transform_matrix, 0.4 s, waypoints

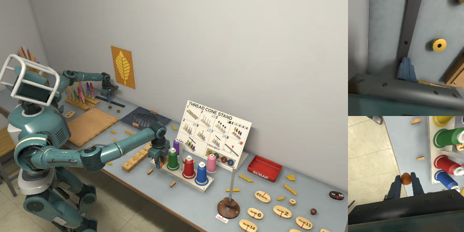R 587 -291 216, 0 -1 -100, 76 64 0, 25. L 373 687 20, 1 1 -100, -72 -70 -1, 0. Base. Camera 432 -1278 1204, 18 80 -58, 97 -24 -2
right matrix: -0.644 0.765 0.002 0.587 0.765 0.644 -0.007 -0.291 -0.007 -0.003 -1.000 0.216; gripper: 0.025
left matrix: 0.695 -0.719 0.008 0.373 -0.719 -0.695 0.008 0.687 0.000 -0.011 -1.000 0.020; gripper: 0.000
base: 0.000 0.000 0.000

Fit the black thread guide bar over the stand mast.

right matrix: -0.645 0.765 0.002 0.587 0.765 0.645 -0.008 -0.290 -0.007 -0.004 -1.000 0.216; gripper: 0.000
left matrix: 0.701 -0.713 -0.002 0.373 -0.713 -0.701 0.004 0.693 -0.004 -0.001 -1.000 0.032; gripper: 0.040
